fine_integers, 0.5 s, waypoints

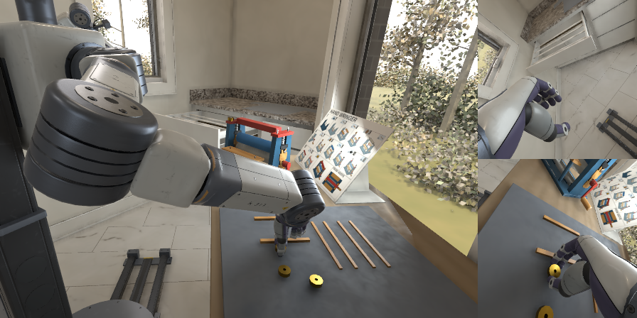R 187 -582 856, 0 0 -100, 96 29 0, 19, tips 15 29 124, 24 63 125, 6 64 125, -10 40 63, -21 39 57. L 471 350 1219, 0 0 -100, -98 -20 0, 42, tips 15 -18 125, 21 -75 125, 4 -76 125, -12 -76 122, -27 -78 109. Base. Camera -301 -707 1258, 83 43 -35, 47 -88 4
18724,-58185,85603,-18668,-25248,15,1932,1491,2896,12427,2374,6261,12514,641,6394,12510,-979,4023,6343,-2096,3910,5712,47136,34997,121938,-24327,19854,74,4209,1523,-1840,12463,2111,-7518,12517,425,-7579,12535,-1240,-7586,12171,-2744,-7805,10876,0,0,0

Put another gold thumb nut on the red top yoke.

18728,-58209,89735,-18675,-25247,12,466,1599,3901,12223,2264,5563,12332,641,5894,12310,-970,4011,5894,-2050,3914,5315,47134,35012,121930,-24328,19855,73,4234,1561,-1764,12415,2080,-7455,12579,422,-7574,12538,-1241,-7570,12168,-2743,-7809,10874,6,8,-2
